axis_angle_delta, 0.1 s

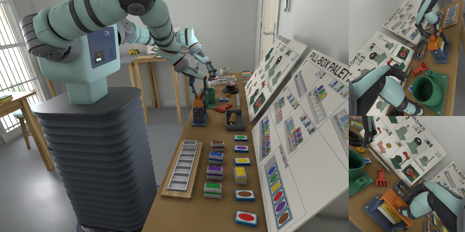R 461 6 108, 0 0 -100, 100 1 0, 10, tips 13 29 104, 18 51 105, 3 51 105. L 459 205 121, 0 -1 -100, -87 49 0, 70, tips 12 2 104, 18 -81 106, 4 -80 105. Base. Camera 586 -771 386, -26 87 -42, 97 24 -11

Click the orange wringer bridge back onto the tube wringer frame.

right position: 0.0 -0.1 0.0; rotation: 0.94 -0.33 0.00 1.0; gripper: 0.0; thumb: 0.1 1.0 -0.3; index: 0.0 -0.6 -0.2; middle: 0.0 -0.3 -0.2
left position: 0.0 0.0 0.0; gripper: 7.0; thumb: 0.0 -0.1 0.0; index: 0.0 0.1 0.0; middle: 0.0 0.0 0.0
base: 0.0 0.0 0.0
